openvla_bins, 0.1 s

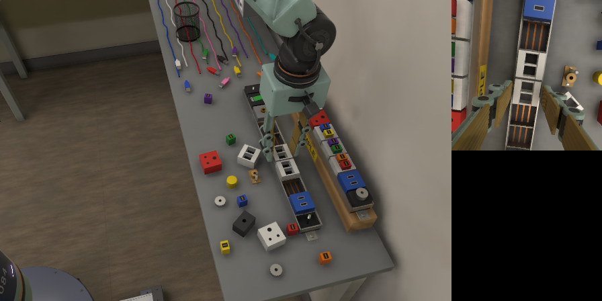R 136 -6 986, -1 62 79, -97 19 -16, 53. Base. Camera 817, 1 -62 -78

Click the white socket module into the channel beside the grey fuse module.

128 126 123 128 129 129 72 128 128 128
